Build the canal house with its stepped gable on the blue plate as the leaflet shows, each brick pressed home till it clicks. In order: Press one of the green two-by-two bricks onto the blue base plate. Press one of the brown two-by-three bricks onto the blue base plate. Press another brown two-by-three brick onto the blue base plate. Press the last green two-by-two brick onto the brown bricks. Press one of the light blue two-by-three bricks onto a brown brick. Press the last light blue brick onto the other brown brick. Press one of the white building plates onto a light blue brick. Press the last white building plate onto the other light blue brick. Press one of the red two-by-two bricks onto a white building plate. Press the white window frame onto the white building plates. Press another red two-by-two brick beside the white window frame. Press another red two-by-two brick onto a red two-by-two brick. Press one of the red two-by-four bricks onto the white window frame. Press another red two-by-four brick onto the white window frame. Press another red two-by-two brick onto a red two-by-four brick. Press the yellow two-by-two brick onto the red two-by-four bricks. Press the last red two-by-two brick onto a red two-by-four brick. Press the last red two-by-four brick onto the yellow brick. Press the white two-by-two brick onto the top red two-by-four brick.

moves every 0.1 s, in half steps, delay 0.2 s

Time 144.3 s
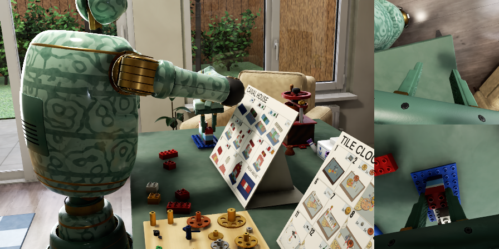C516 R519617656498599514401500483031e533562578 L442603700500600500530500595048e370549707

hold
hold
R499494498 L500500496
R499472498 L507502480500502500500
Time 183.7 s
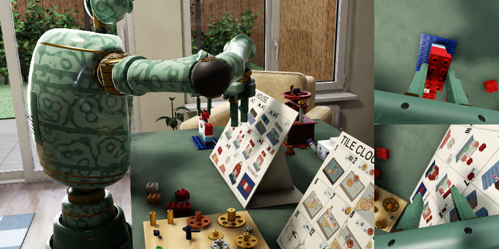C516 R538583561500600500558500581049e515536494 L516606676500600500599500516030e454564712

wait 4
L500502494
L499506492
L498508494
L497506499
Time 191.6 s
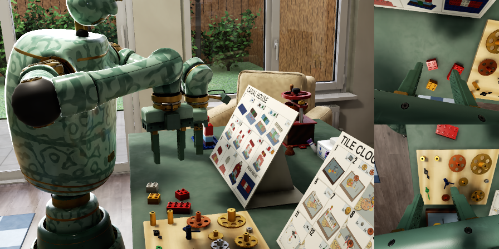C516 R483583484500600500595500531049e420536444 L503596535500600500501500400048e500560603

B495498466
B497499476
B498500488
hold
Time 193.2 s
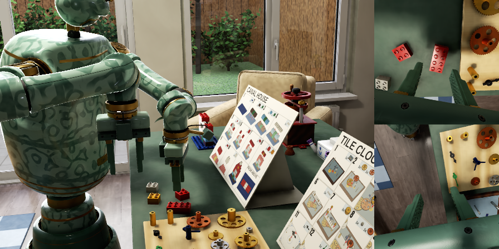C516 R465583474500600500598500518049e402536442 L492617521500600501487501401048e492576592

hold
hold
hold
hold
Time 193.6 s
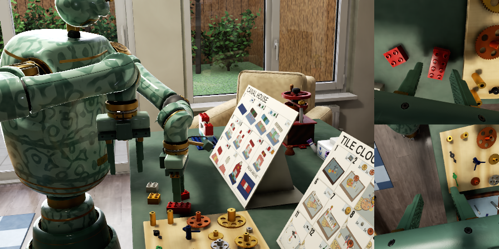C516 R465583474500600500598500518049e402536442 L492622521500600501487500401048e491578592

L497516499497500499500
L496534495
L496542495500502500500
L497538497
L497522499498500501500
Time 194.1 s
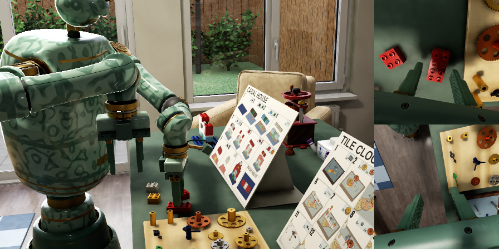C516 R465583474500600500598500518049e402536442 L491627520500600500487500401048e488581592

L498508501
hold
L500498500500500500460
L500498500500500500460
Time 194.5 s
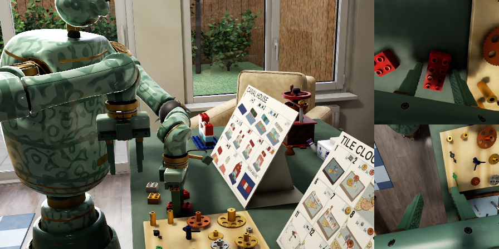C516 R465583474500600500598500518049e402536442 L491631520499600499486499401048e487583592

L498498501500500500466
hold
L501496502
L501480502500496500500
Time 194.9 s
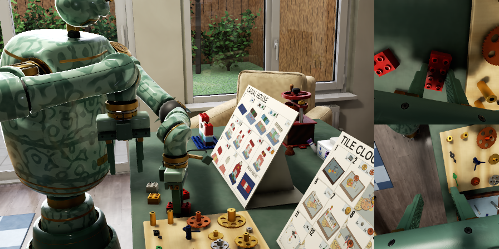C516 R465583474500600500598500518049e402536442 L491631520499600499486499401030e487583592

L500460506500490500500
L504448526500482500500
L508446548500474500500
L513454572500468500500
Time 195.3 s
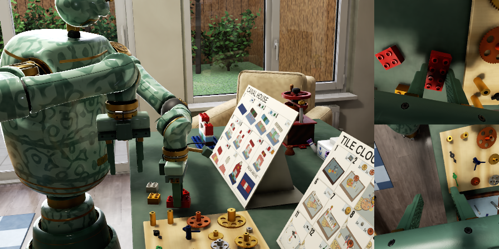C516 R465583474500600500598500518049e401536442 L491624522500600499494499400031e491580595

L517466588503464501500
L518476596503464501500
L516484597503464501500e537486591
L517486601501462502500e528486596
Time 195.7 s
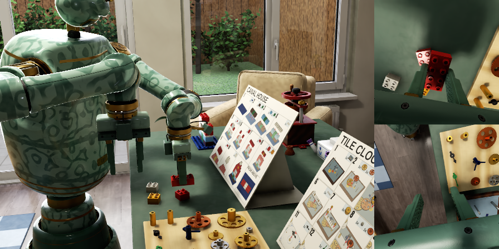C516 R465583474500600500598500518049e401536442 L495615539501600499519498402030e502576611

L516488599501464502500e522482597
L517488601503464501500e516480599
L517488601503462501500e510480599
L516488599501462502500
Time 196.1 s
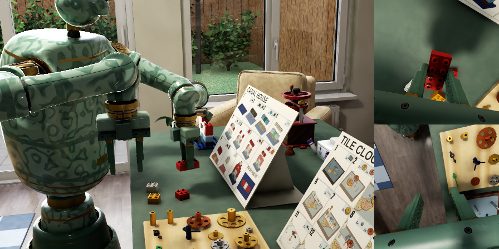C516 R465583474500600500598500518049e401536442 L499613561501600499546498411030e507573633

L516488599501464502500
L519488600503464501500
L519488600503462501500
L516488599501462502500e469478598
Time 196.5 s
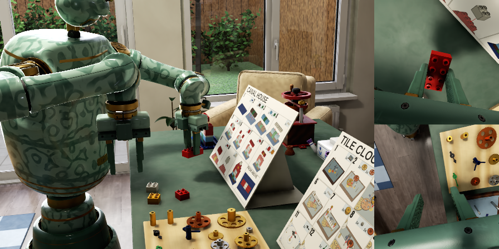C516 R465583474500600500598500518049e401536442 L504610582501600499568499427030e506568655

L516488599500464500500e461480594
L516488599502464499500
L517488601503464501500
L516488599501464502500
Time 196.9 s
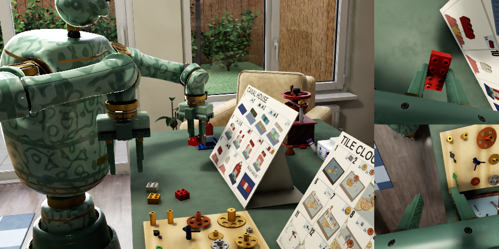C516 R465583474500600500598500518049e401536442 L508608604501600499586499449030e498562676

L518488596500464500500
L518488596502464499500
L518486598502464499500
L516486599500464500500
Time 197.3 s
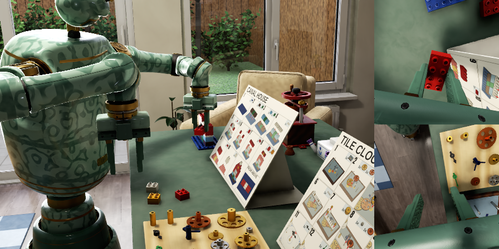C516 R465583474500600500598500518049e401536442 L512605625500600499597499474030e485553693

L516488599500464500500
L517488594502464499500
L517488588502466499500
L512490570500474500500
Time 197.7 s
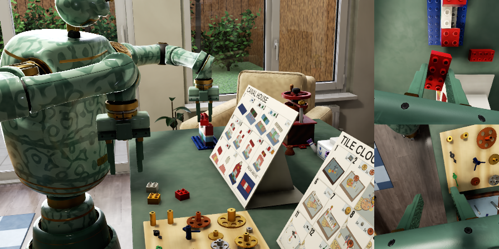C516 R465583474500600500598500518049e401536442 L516602647501600500600499502030e471543704

L507494551501482502500
L504496528503490501500
hold
hold
